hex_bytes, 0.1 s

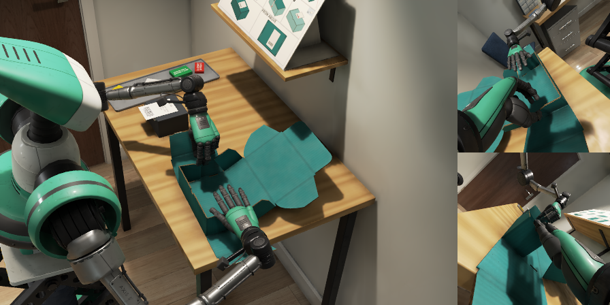R 37 1231 1085, -5 81 59, -44 -55 71, 29, tips 55 105 74, 27 143 97, 4 153 102, -17 145 97, -40 123 85. L -68 1160 1285, -6 100 -3, -43 0 90, 22, tips 15 -28 125, 24 -65 125, 6 -65 126, -10 -41 65, -22 -40 59. Base. Camera 1255, 1 66 75, 100 -2 0

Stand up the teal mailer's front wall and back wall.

800800800800800800A548008008008008008008008008008008008008008008007178097BA7FA786811C5280080080080080080080080080080080080080B80E807800800800
